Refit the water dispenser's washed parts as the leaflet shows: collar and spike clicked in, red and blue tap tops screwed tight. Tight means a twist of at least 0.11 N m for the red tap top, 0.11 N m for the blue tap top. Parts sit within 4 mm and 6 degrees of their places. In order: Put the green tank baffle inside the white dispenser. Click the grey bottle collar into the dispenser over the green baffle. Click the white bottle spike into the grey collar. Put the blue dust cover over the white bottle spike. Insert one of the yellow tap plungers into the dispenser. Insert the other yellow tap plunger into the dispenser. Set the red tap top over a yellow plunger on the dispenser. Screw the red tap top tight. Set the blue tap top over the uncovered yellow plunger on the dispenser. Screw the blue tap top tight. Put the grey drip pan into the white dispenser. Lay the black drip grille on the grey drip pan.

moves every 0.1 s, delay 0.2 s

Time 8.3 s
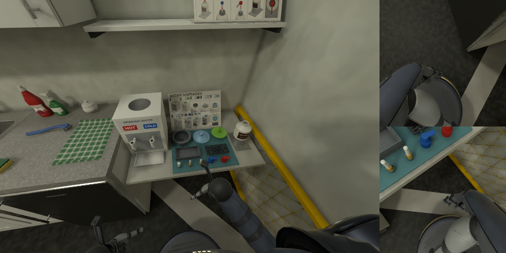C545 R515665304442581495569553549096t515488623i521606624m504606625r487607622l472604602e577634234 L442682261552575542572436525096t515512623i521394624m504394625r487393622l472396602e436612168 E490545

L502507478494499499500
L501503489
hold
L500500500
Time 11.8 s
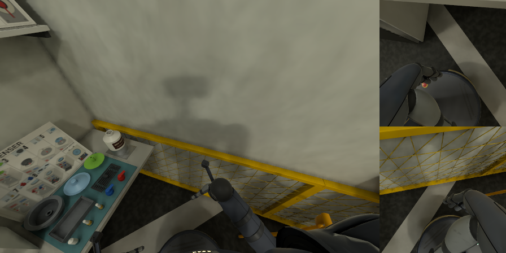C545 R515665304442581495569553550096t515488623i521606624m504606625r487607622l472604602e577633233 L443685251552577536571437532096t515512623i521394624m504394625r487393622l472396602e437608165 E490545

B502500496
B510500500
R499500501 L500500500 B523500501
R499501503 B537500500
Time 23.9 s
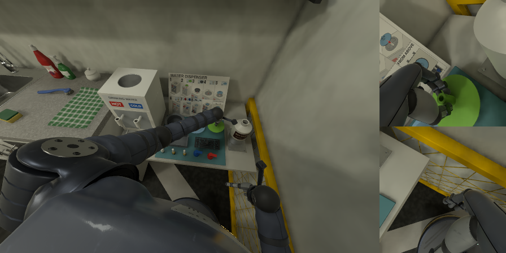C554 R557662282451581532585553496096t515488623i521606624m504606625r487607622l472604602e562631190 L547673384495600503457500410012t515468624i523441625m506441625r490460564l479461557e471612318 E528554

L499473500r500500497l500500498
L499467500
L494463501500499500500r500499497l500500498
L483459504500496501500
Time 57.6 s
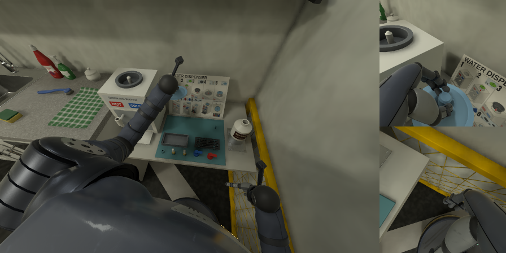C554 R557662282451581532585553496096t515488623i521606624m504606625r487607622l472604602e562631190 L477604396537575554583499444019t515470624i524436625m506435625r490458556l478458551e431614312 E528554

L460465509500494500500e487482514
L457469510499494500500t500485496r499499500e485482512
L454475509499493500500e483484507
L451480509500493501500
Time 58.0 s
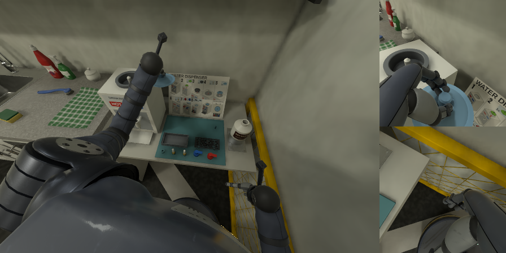C554 R557662282451581532585553496096t515488623i521606624m504606625r487607622l472604602e562631190 L460588400532576557587500451019t515470624i524436625m506435625r490458556l478458551e426607318 E528554

L449489508500494501500
L447496507500494500500
L447501507500494500500
L449504507500494501500e480497489
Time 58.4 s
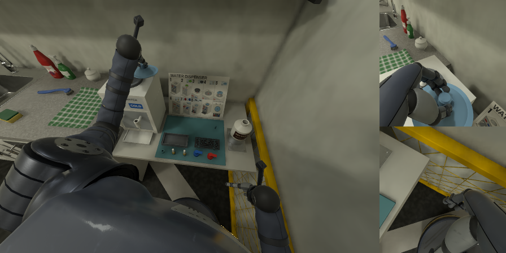C554 R557662282451581532585553496096t515488623i521606624m504606625r487607622l472604602e562631190 L441581403527576559591500459019t514470624i523436625m506435625r489457556l478458551e419603318 E528554

L461511505500495501500e485500488
L475515503500496500500e492505489
L488511501
hold
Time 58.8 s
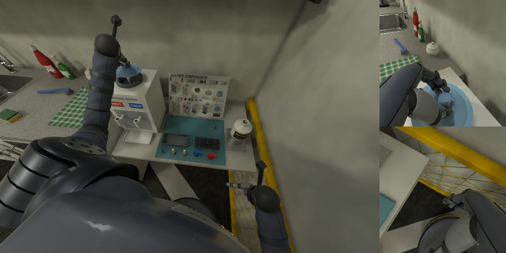C554 R557662282451581532585553497096t515488623i521606624m504606625r487607622l472604602e563631190 L419585406522577560594500467019t514470624i523436625m506435625r489457556l478458551e412603312 E528554

hold
hold
L502505499503500501500
L503510499505500502500
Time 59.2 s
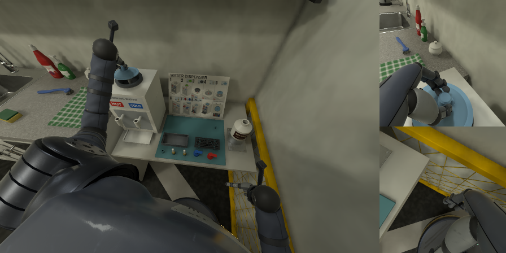C554 R557662282451581532585553496096t515488623i521606624m504606625r487607622l472604602e562631190 L417586406521577561595500468019t513470624i523436625m506435625r489457556l478458551e411603312 E528554

L503512499505500501500
L502511499504500501500
L501512499
L500511499
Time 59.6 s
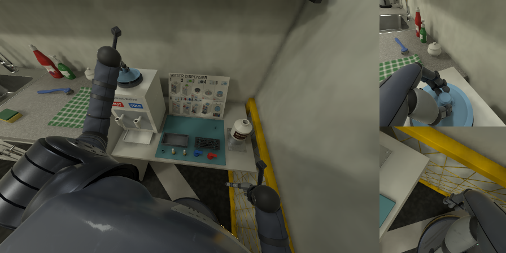C554 R557662282451581532585553496096t515488623i521606624m504606625r487607622l472604602e562631190 L418589406520574565595503468019t513470624i523436625m506435625r489457556l478458551e412607308 E528554

L500506500
hold
hold
Lt501492498i499504499m500504499
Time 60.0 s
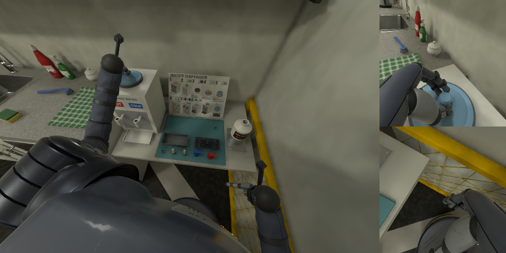C554 R557662282451581532585553497096t515488623i521606624m504606625r487607622l472604602e562631190 L418593406519572566595504468019t514470624i524436625m506435625r489457556l478458551e412609305 E528554

Lt500501500i500501500m500501500
L500500500t500502500i500499500m500499500
Lt500503500i500497500m500497500
L501499501t500503500i500496500m500496500
L501496499t500505500i500494500m500495500r500501502l500501501
L498485491t501504500m500497500r500502504l501502505
L499476483r500501503l500501504e493493501
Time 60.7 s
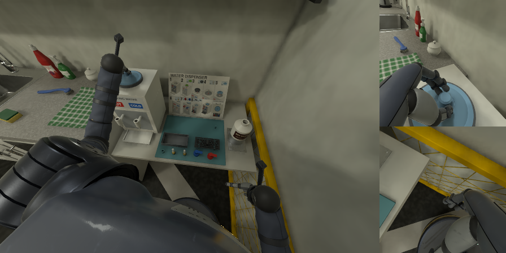C554 R557662282451581532585553496096t515488623i521606624m504606625r487607622l472604602e562631190 L418593406519573566595504468026t514473624i524433626m506432625r489457556l478458551e412609305 E528554

L517482478499501500500m501500500r500501506l501502504e498497501
L538494477499502500500l501501504e507503503
L550503479499502500500r500501505l501500504e514507504
L552506480498503500500r500500502e517508505
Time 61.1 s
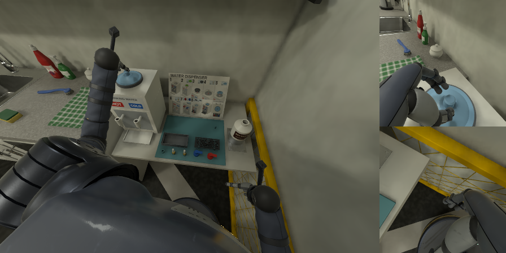C554 R557662282451581532585553496096t515488623i521606624m504606625r487607622l472604602e563631190 L423586399520573565594504467033t515477624i524429626m506429625r490459562l478461556e412609306 E528554

L551510480498503499500r500500502e519509504
L550515480499503499500l500500501e520511502
L548521481499503500500e519513497
L544527481498503500500e518515492
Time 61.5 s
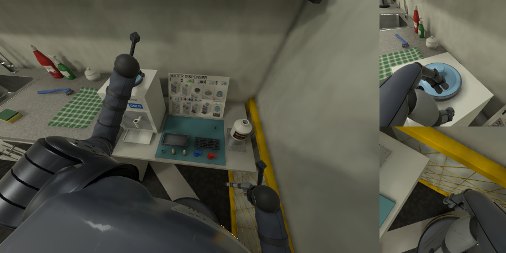C554 R557662282451581532585553496096t515488623i521606624m504606625r487607622l472604602e562631190 L444590390522574563593503464034t515477624i524429626m507429625r490460566l479461559e420613307 E528554

L539533480498503500500e515516485
L534537478499503500500e510517478
L526539473499503500500e503516471
L518539468498503500500e496515466
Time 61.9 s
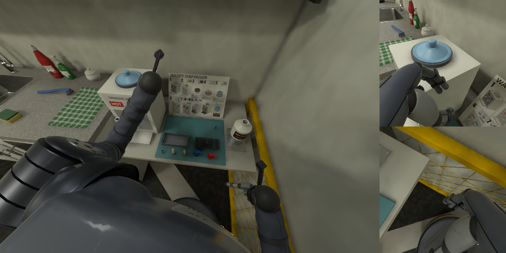C554 R557662282451581532585553496096t515488623i521606624m504606625r487607622l472604602e562631190 L463602381524575561592503460034t515477624i524429626m507429625r490460566l478461560e426619301 E528554

L511540463498503499500e489512460
L506539461499503499500e483509456
L502538460499503500500e481504455
L501538460498503500500e481500456
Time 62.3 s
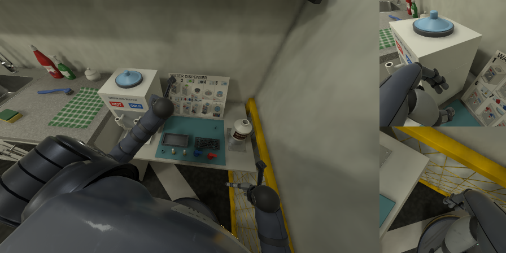C554 R557662282451581532585553496096t515488623i521606624m504606625r487607622l472604602e562631190 L470620367527576558590501456034t515477624i524429626m507429625r490460566l478461560e422625285 E528554

L501539460498503500500e481497457
L502539460499503500500e482495459
L502538460499503500500e484492462
L502538460499503500500e486490465
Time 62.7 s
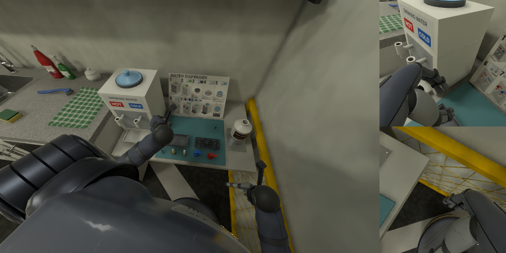C554 R557662282451581532585553496096t515488623i521606624m504606625r487607622l472604602e562631190 L471636350530577556588501452034t515477624i524429626m507429625r490460566l478461560e414624266 E528554

L502539461498502500500e489490468
L502539464498502501500e492491473
L504536478e498496484
L505532493500501500500
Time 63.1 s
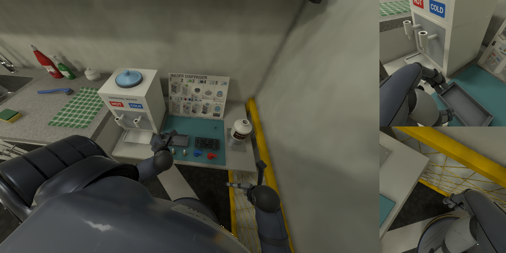C554 R557662282451581532585553497096t515488623i521606624m504606625r487607622l472604602e562631190 L472651334532578554586500449034t515477624i524429626m507429625r490460566l478461560e410621255 E528554

L504519500
hold
L500500500
hold
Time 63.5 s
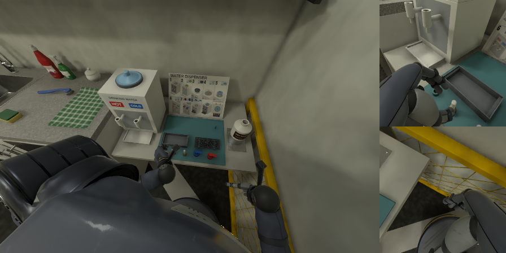C554 R557662282451581532585553496096t515488623i521606624m504606625r487607622l472604602e562631190 L474664329532579553585500448034t515477624i524429626m507429625r490460566l478461560e411620250 E528554

L499501501t500496500i500504500m500504500
L499509506499501500500i500503499m500502499
L500517511t500498500i500503500m500503500
L502522512t500496499i500503499m500502499r500500499
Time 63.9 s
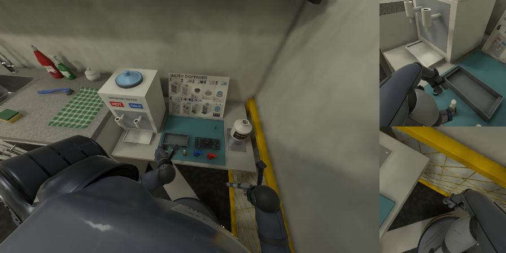C554 R557662282451581532585553496096t515488623i521606624m504606625r487607622l472604602e562631190 L474665329532579552585500448030t515475624i524431626m507431625r490460566l478461560e411621251 E528554

L504523511t501490498i499506499m500505499r500500497l501500498
L504519508t500498500i500501500m500501500r501500500l501500500e507506508
L504513505t500503501i500498501m500499501r500500501
L502507502l500500501
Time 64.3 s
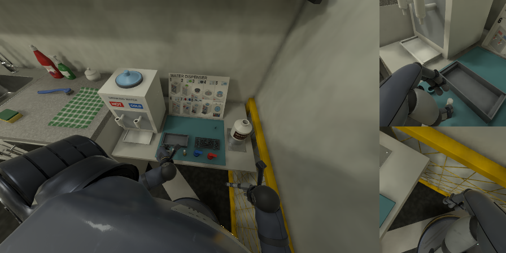C554 R557662282451581532585553496096t515488623i521606624m504606625r487607622l472604602e562631190 L474674334532579552585500447018t515468623i523436624m507435624r490460564l479461559e414623254 E528554

hold
hold
Lt500496500i500505500m500504500
Lt500494500i500506500m500505500
Li500506500m500505500
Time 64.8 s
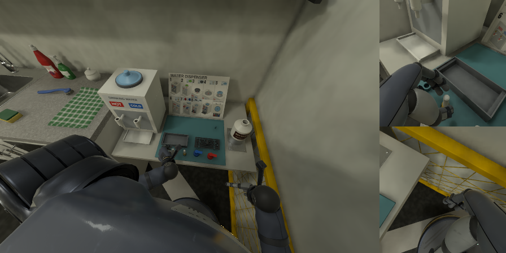C554 R557662282451581532585553496096t515488623i521606624m504606625r487607622l472604602e562631190 L475676335533579552585500447025t515473624i524433626m507433625r490460566l479461560e415624255 E528554

Lt500496500i500506500m500505500
Lt500496500i500506500m500505500
Lt500496500i500506500m500505500
Lt500496500i500507500m500505500
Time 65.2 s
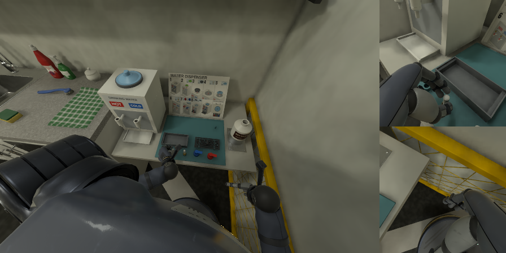C554 R557662282451581532585553496096t515488623i521606624m504606625r487607622l472604602e562631190 L475676335533579552585500447011t515467624i524441626m507440625r490460566l479461560e415623255 E528554

Lt500501500i500501499m500505500
Lm500506500
Lt500493498i499505498m500501499
L500498501t500490498i499506499r500500497l500500498
